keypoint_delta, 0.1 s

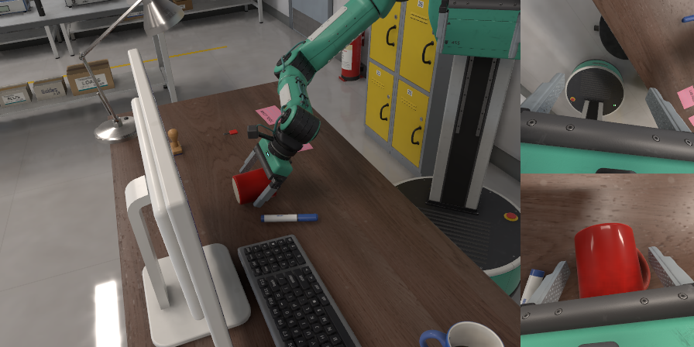R -73 646 897, -61 79 1, -30 -24 92, 106. L 371 290 787, 0 100 0, -89 0 45, 110. Camera 688, -4 56 83, 100 8 0

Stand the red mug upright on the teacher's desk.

R499502500 L500500500500500500500500500
